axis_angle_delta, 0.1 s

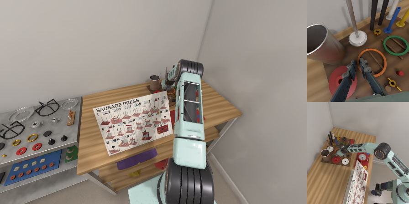R 752 -299 38, 56 -15 -82, -26 -96 0, 17. Base. Camera -4 106 709, 67 -25 -70, -36 -93 0

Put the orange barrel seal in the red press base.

position: 0.0 0.0 0.0; gripper: 0.0
base: 0.0 0.0 0.0
